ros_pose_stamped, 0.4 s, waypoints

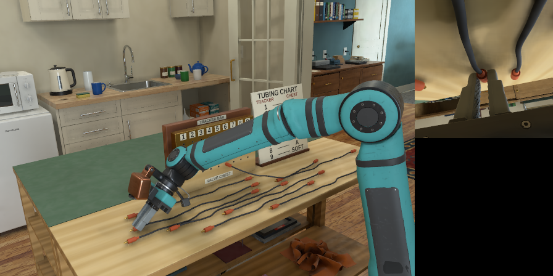R 698 -315 18, 66 34 -67, -46 89 0, 11. Base. Camera 610 638 568, -13 -95 -30, -99 14 -4
pose: {position: {x: 0.6975, y: -0.3154, z: 0.0182}, orientation: {x: -0.217, y: 0.888, z: 0.096, w: 0.395}}
gripper: {position: 0.0113}
base: {forward: 0.0000, left: 0.0000, turn_left: 0.000}

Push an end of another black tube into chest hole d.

pose: {position: {x: 0.7197, y: -0.3302, z: 0.1733}, orientation: {x: -0.121, y: 0.903, z: 0.053, w: 0.410}}
gripper: {position: 0.0003}
base: {forward: 0.0001, left: 0.0001, turn_left: 0.000}
